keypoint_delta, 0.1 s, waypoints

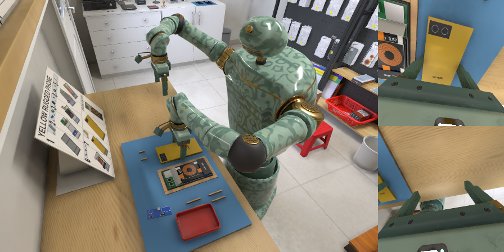R -112 519 846, 0 100 0, -38 0 92, 110. L -22 638 576, -1 100 -1, -37 0 93, 81. Base. Camera 667, 2 67 74, 100 -3 0

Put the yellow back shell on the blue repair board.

R500500500 L499501499495501512507501489 B500500500
